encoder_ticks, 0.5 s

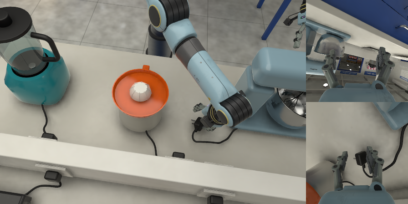R joints 56 6 26 11 -103 81, 549 -270 42, -35 16 -92, 94 10 -34, 54. L joints 12 20 90 55 -56 -27, 592 257 98, 68 -48 -55, 43 87 -22, 104. Torso joints 555. Camera 705 -648 739, -38 34 -86, 61 79 5
2684,2115,2348,2172,874,2968,54,2189,2271,3072,2672,1410,1741,104,555

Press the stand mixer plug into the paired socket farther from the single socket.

2696,2115,2325,2168,880,2961,54,2189,2271,3072,2673,1409,1741,104,555
